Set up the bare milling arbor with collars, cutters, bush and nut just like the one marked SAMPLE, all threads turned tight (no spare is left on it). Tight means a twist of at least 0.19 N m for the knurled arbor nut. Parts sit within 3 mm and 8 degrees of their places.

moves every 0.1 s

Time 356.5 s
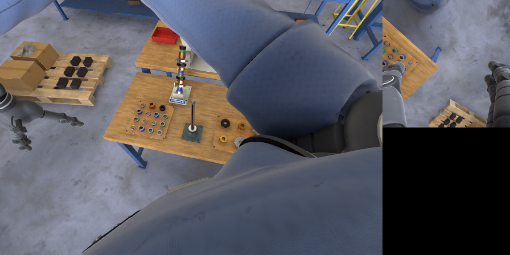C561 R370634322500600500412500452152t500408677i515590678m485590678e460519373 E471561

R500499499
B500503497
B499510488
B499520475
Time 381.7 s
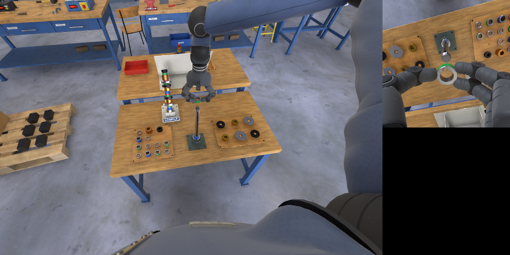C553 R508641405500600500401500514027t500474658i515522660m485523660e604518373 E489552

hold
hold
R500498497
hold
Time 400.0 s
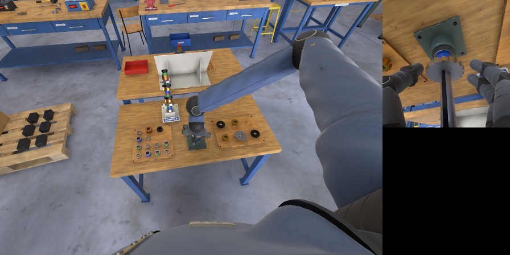C553 R506703396503590544403492523088t500444677i515554678m485554678e593565380 E489552

R468495475493508500500t500505500i500496500m500495500e463505509
R459500480491510501500t500512494i500488495m500488494e454507508
R453505486491512501500t500512493m500488493e454509508
R452508493490512502500t500511489i500488488m500487486
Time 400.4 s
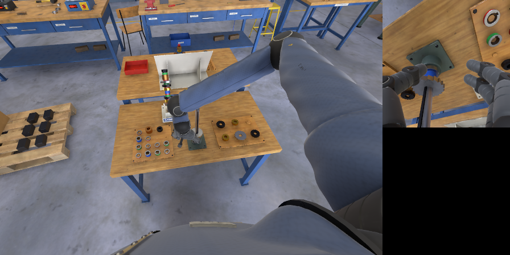C553 R490703387507594532408494538067t500454672i515545675m485544673e575568384 E489552

R451509497490513502500t500513486i500488485m500487487
R452510501490513503500t500510490i500491491m500493493
R452510505490512504500t500506500i500499502m500499502e468518498
R453511508490512505500t500493506i500499498m500500498e472517497
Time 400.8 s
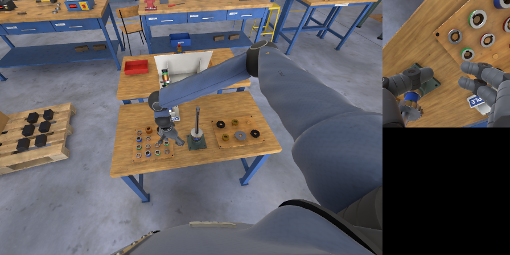C553 R469709388508599515417498556044t500467661i515534664m485534663e558576384 E489552

R453511510492512505500t500496500m500498497e472518496
R456513510493510505500t500500495m500498496e473519495
R460512509494508505500t500504494i500498498m500498499
R469510506496506504500t500502498
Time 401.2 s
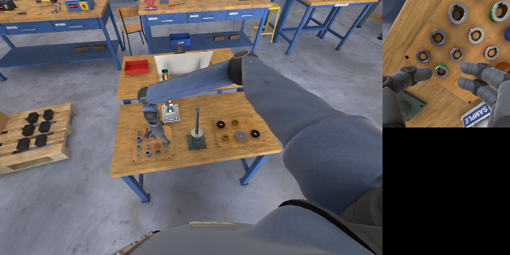C553 R450715392503600502428500569044t500465659i515532660m485532660e545584382 E489552

R477508503498505503500t500505499i500493498m500494498
R488504501t500501500i500499500m500499500
Rt500503498i500498499m500498499
Rt500499500i500503501m500503501
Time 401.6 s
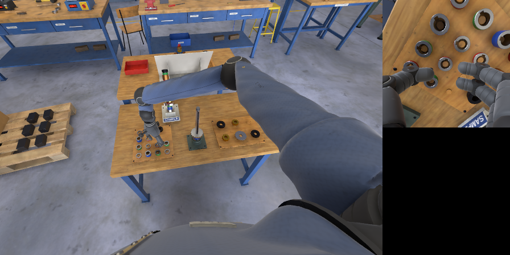C553 R444717393500600500431500572038t500468658i515529659m485529659e541587381 E489552

hold
Rt500499501
hold
R500504499
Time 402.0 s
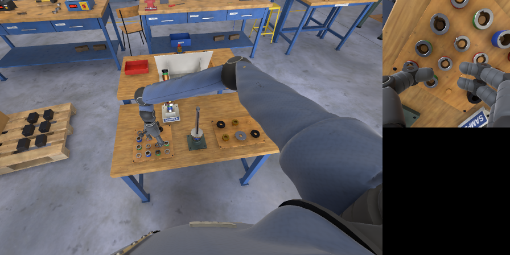C553 R444717393500600500431500572041t500467659i515531660m485531660e541587381 E489552

R501513499
R501518499
R501519499e496512496
R500517499500500500500t500502500i500499500m500499500e494508497
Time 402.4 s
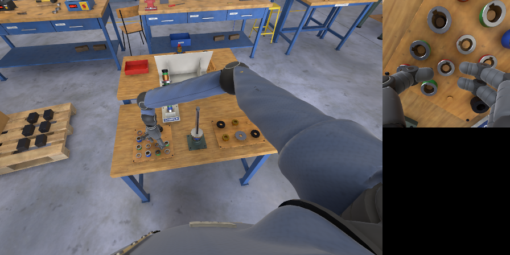C553 R445725393500600500431500572041t500467659i515531660m485531660e540591379 E489552

R500514499t500504499i500497499m500498499e495508497
R499508499t500502500i500499500m500499500
R499503499t500503499i500498499m500498499
hold
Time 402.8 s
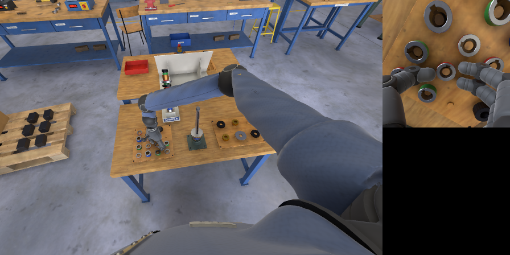C553 R445729393500600500431500572035t500471658i515529659m485529659e539593378 E489552

hold
Rt500503501i500496501m500496501
hold
Ri500496501m500496501
Rt500503500i500495500m500495500
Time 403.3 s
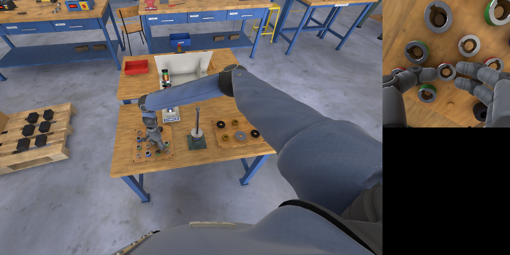C553 R445729393500600500431500572028t500474659i515525660m485525660e539593378 E489552

Ri500495500m500495500
Rt500499500i500495500m500495500
Ri500499499m500500499
Rt500502499i500499499m500499499
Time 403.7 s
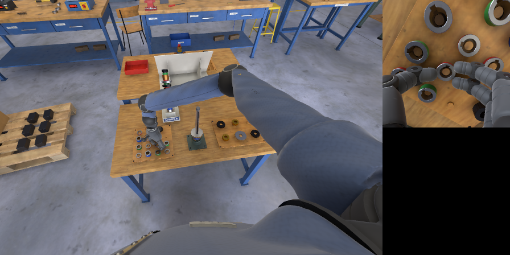C553 R445729393500600500431500572026t500474659i515522660m485522660e539593379 E489552

Rt500503498i500499499
Rt500504498i500498499m500498499
Rm500497499
hold
hold
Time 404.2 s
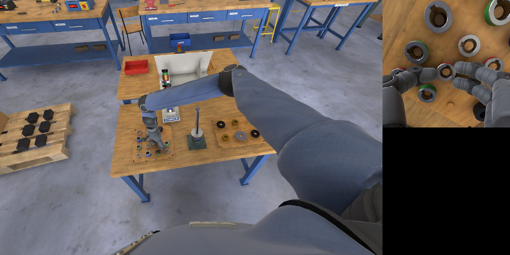C553 R445729393500600500431500572025t500474658i515522660m485522660e539593379 E489552

R499496499
R500492499
R501483499500499500500
R502474500500497500500
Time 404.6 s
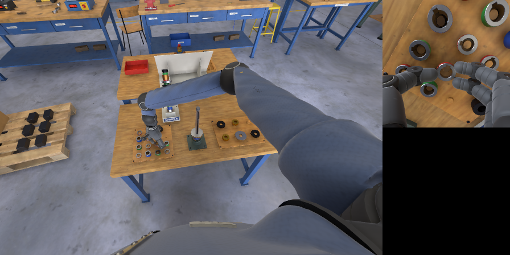C553 R445724393500600500430500571025t500474658i515522660m485522660e541591379 E489552

R507464502500493500500
R514457504500490499500e515468510
R517452505500488499500
R520452506499486499500
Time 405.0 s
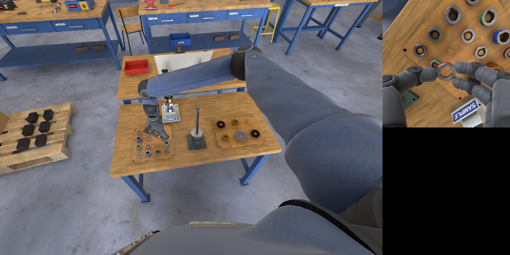C553 R451705395500600501419499559025t500474658i515522660m485522660e548578383 E489552

R522453507499484499500
R523453507499483499500e523462506
R522454507499483500500
R523453507500482499500
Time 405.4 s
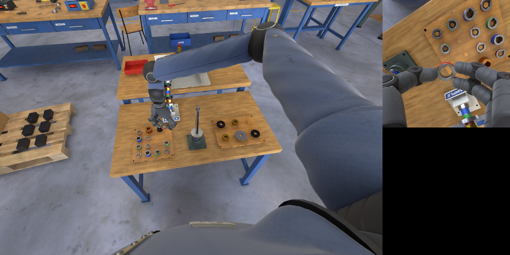C553 R461685399499600500407499536025t500474658i515522660m485522660e560562386 E489552

R524454507500482499500
R524454508499482499500
R524455507499482499500e523465498
R525455506499482499500e524463497
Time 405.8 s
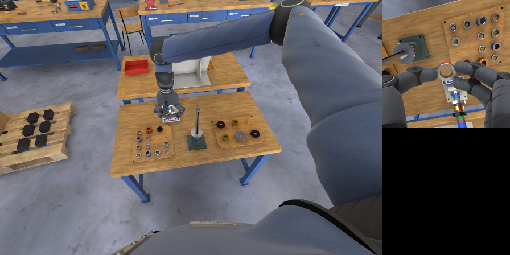C553 R472666402499600501400499509025t500474658i515522660m485522660e571547385 E489552

R527455506500483499500
R530458504500483499500
R535464502499484499500
R540468501499485499500e536475488
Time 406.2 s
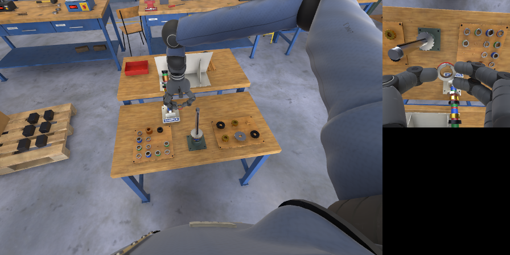C553 R487649404500600500401500483025t500474658i515522660m485522660e586535382 E489552

R543475499500486499500e533463485
R543481498500488499500e531453482
R535485498499491499500e525466485
R527490498499494499500e523486489
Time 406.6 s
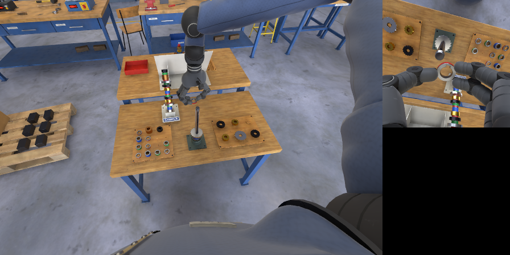C553 R503641404500600501405500468025t500474658i515522660m485522660e599516375 E489552

R514495499499497500500
hold
R499499499500500499500
hold
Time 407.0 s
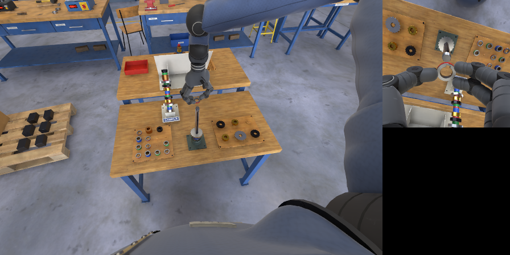C553 R507640404500600500406500465025t500474658i515522660m485522660e602515373 E489552

R499500497
R501507493
R503514490499500501500
R503517492
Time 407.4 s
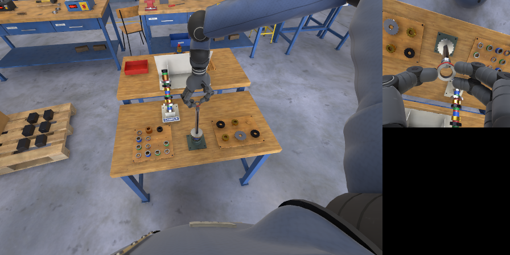C553 R508645402499600499406499465025t500474658i515522660m485522660e604518374 E489552

R501516495
R499515496
R499513498
R499513498e499508502
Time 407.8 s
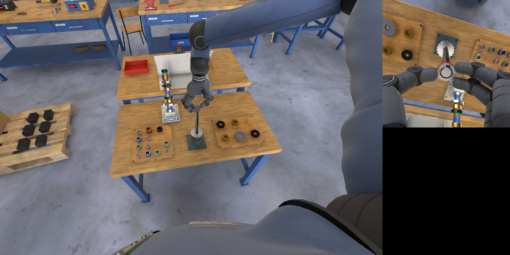C553 R508652401499600499406499465025t500474658i515522660m485522660e604523375 E489552

R499513498501500501500
R500509498504500504500
R500505497508500507500
R501502497512500509500
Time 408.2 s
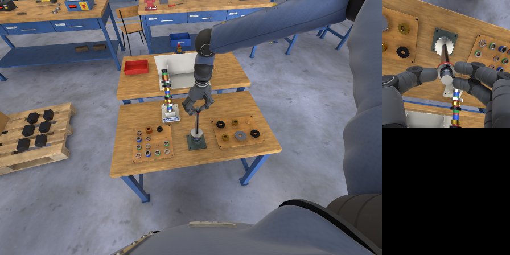C553 R508656401492599507406495465025t500474658i515522660m485522660e609526373 E489552

R501500496515500511500
R500499496515500512500
R500499496515500513500e544519478
R500500496514500512500t500503499m500496498
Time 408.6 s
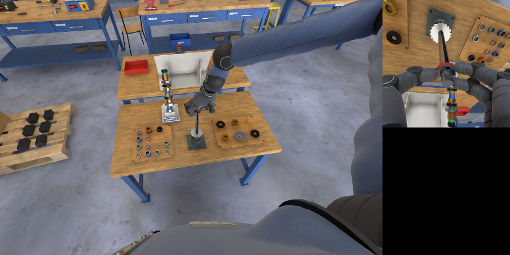C553 R508656401476593529408488463024t500475658i515522660m485520659e625532366 E489552

R500500496513500511500i500497499m500499500
R499500496510500509500t500503500
R499499497507500506500m500499500
R499500498502500502500
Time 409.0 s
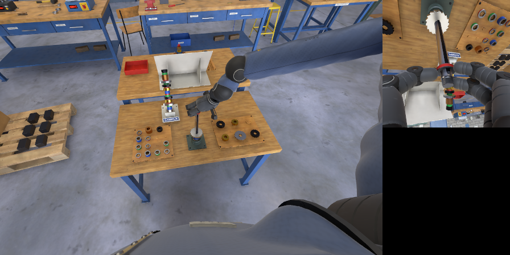C553 R508657401467585541409483462024t500475659i515521660m485520660e636540359 E489552

R498502499498500499500i500498500
R498510499496499497500
R498520499496500496500e488506509
R498532499497500498500e490513508
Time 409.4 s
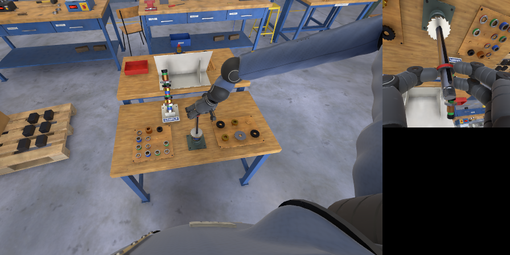C553 R508664401471589536409485462024t500474659i515521660m485520660e632541362 E489552

R499540499
R499544499500500500500i500499499m500498499
R499544498e495529503
R499543498i500498499
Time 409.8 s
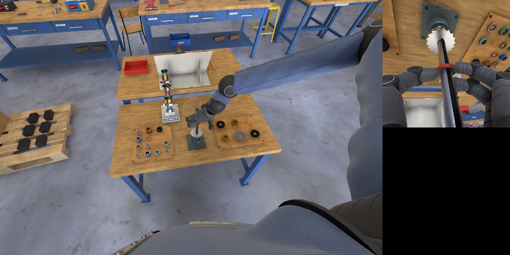C553 R508683401471589535409485462024t500474659i515521660m485520660e629551365 E489552

R498543499
R499539498e496527500
R499534498e497522500
R498525499e498519499
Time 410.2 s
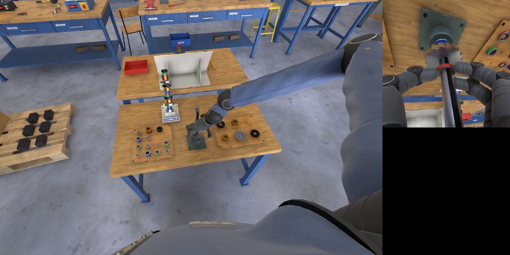C553 R508700400471589535409485462024t500474659i515521660m485520659e626562366 E489552

R498515499e499512499
R499506498
hold
hold
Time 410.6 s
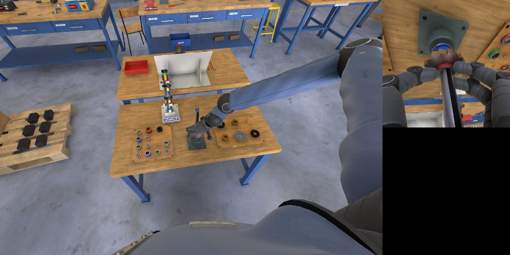C553 R508703400471589535409485462024t500474659i515521660m485520659e626565366 E489552

hold
R498499499t500502500i500499500m500499500
Rt500499500i500499500m500499500
Rt500498500i500502500m500502500
Rt500497500i500504500m500503500
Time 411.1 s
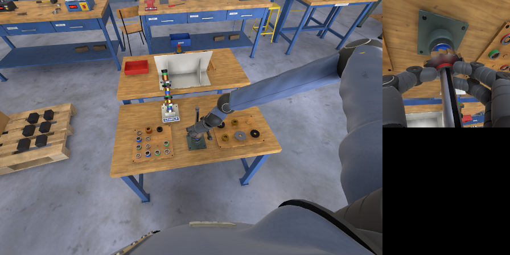C553 R508703400471589535409485462025t500473660i515521660m485520660e626566366 E489552

Rt500496500i500505500m500505500
Rt500496500i500506500m500506500
R500498499t500499499
hold
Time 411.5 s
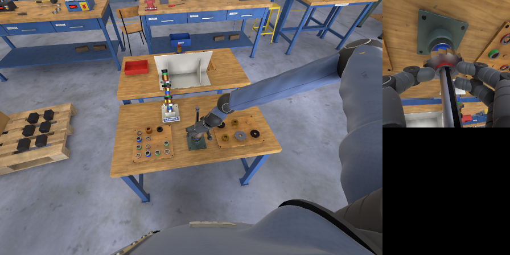C553 R508703400471589535409485462035t500469659i515527660m485526660e626566366 E489552

hold
Rt500501500
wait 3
R504494490499502499500t500497500i500503500m500504501
R510489479498505498500
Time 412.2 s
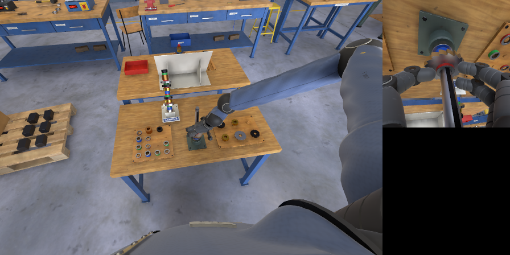C553 R509702399472589535408485463036t500470659i515529660m485528660e627565365 E489552

R518486470497508498500m500503500e513492493
R526485467496511497500t500497500i500503500m500503500e514490492
R537489475495513496500t500494505i500511510m500511510e518490489
R545496486493514496500t500490510i500510510m500510510e521488487
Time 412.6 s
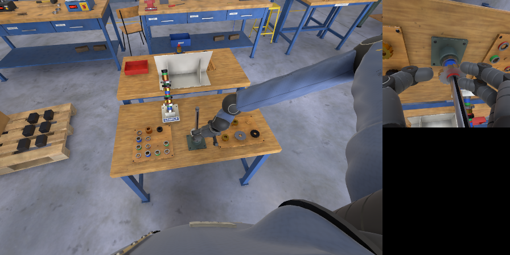C553 R521697387480592534403487479047t500465660i515534663m485534663e633561361 E489552

R548501502493515496500t500492509
R547506515492516496500t500495505
R544509525492517496500t500498502e510496493
R541510530492517497500t500500501e505496496
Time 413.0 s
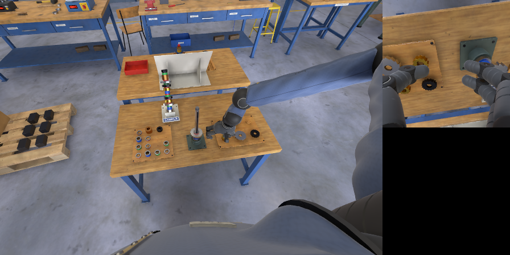C552 R542699392492596527401490504062t500457669i515541670m485541670e640558356 E489552

R537510533492516497500e501499499
R536510535492516498500t500502498e498500501
R535511537492517499500t500500499e494501504
R532512539492516499500e492506506
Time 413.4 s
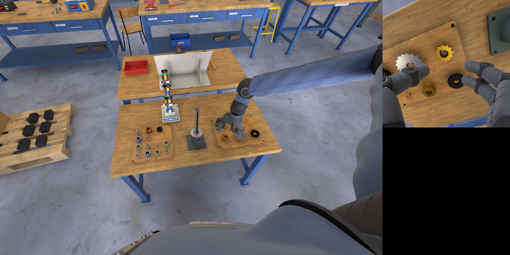C553 R559705407499599515405494530061t500458669i515541670m485541670e640557356 E489552

R531512540493515499500e490509507
R529511542494515500500e487509509
R526510543494513500500
R522510540495511500500
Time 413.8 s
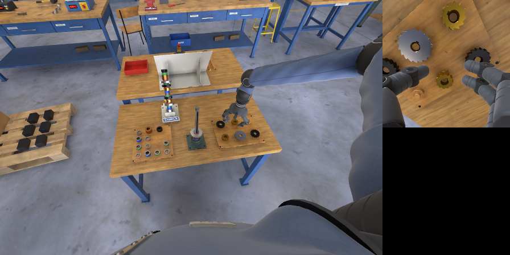C553 R572711425500600504414498551062t500457669i515541670m485541670e635560360 E489552

R517507534497509500500
R510503524498505500500
R504500512500502500500
hold
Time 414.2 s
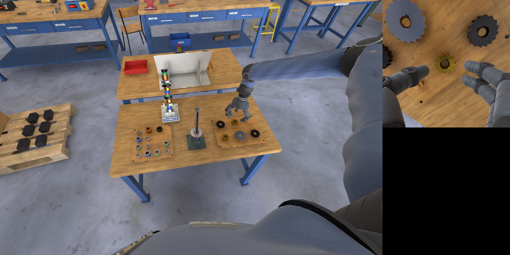C553 R578713436499600499419500559062t500457669i515541670m485541670e629564363 E489552

hold
hold
R500508498
R500517498500500499500e490510504
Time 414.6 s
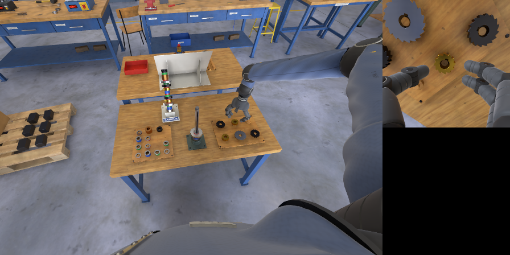C553 R578715436500600500419500559062t500457669i515541670m485541670e629565363 E489552

R500519498
R500517498t500502498i500498497m500498497
R499515498t500502500i500499500m500498500
R499510499t500505499i500497500m500496500
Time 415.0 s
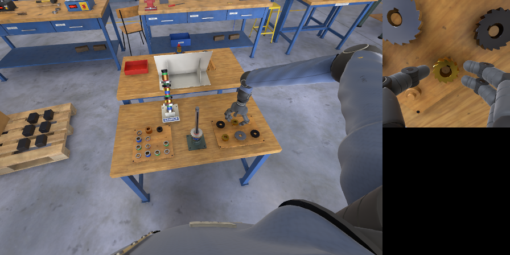C553 R578724436501600500419501559059t500459668i515540669m485540669e626570364 E489552

R499505498t500501499i500499500m500499500
Rt500503499i500497498m500497498
Rt500505499i500495498m500495498
Rt500498499i500499495m500500495
Rt500505493i500492492m500493492
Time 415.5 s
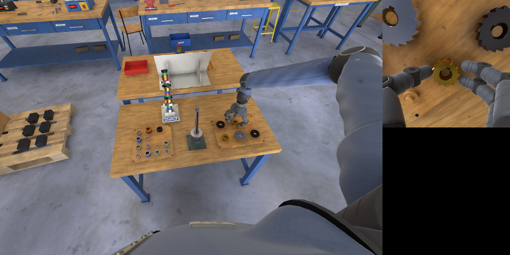C553 R578726436501600500419500559049t500463667i515535667m485535667e625571365 E489552

Rt500499498i500492493m500492493
Rt500495502i500491496m500491496
Rt500494504i500498499m500499499
Rt500502499i500498499m500499499
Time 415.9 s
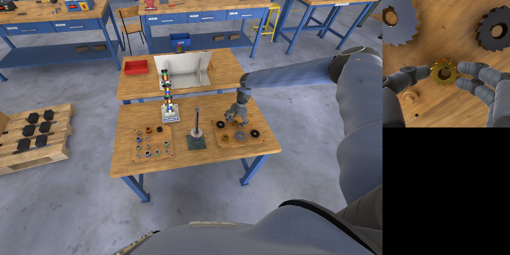C553 R578726436501600500419500559046t500459666i515527660m485528660e625571365 E489552

Rt500508496i500497498m500497498
Rt500511493i500493497m500493498
hold
Ri500493498
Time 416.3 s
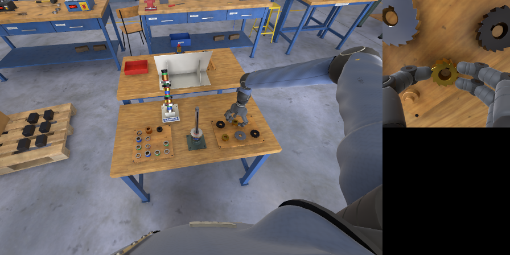C553 R578726436501600500419500559041t500464662i515527659m485527659e625571364 E489552

Rm500494498
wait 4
R500497499
hold
hold
hold
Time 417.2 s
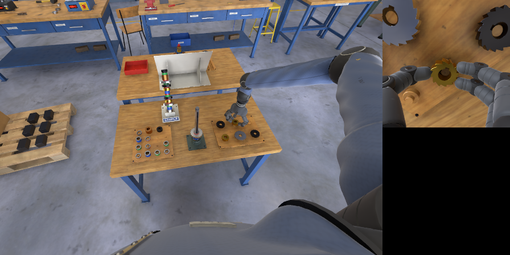C553 R578726436501600500419500559040t500464662i515526660m485526659e625571364 E489552

R499489498
R497480498
R492472496
R485465494500498500500e501482502
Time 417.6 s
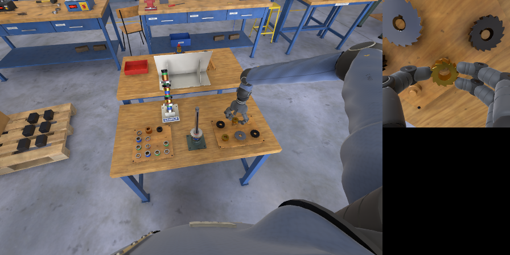C553 R576717435500600500419500559040t500463662i515526660m485526659e628567363 E489552

R479458493500494500500e499476504
R474456492499490500500
R472456491499487499500
R470455491499486499500
